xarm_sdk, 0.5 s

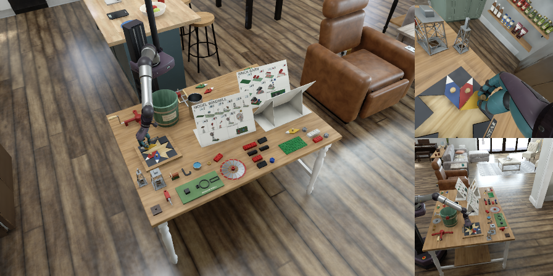R 607 -489 94, 11 15 -98, -1 -99 -15, 6, tips 15 36 125, 24 56 126, 6 56 126, -10 40 64, -21 39 57. Base. Camera 1902 -1094 1556, -52 46 -72, 70 71 -5
arm.set_servo_cartesian([607.2, -489.0, 94.3, -171.4, -5.9, -1.5])
arm.set_gripper_position(49)
arm.move_thumb(14.7, 35.5, 125.0)
arm.move_index(23.9, 56.4, 125.9)
arm.move_middle(6.1, 55.8, 125.7)
arm.move_ring(-9.8, 40.0, 64.0)
arm.move_little(-21.4, 39.3, 57.5)
base.move(0.0, 0.0, 0.0)

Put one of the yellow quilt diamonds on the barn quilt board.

arm.set_servo_cartesian([603.6, -490.0, 67.0, -170.2, -6.8, -2.1])
arm.set_gripper_position(0)
arm.move_thumb(14.9, 40.8, 124.5)
arm.move_index(23.9, 54.0, 125.3)
arm.move_middle(6.0, 53.2, 125.0)
arm.move_ring(-9.9, 40.1, 64.0)
arm.move_little(-21.2, 39.3, 57.3)
base.move(0.0, -0.1, 0.0)
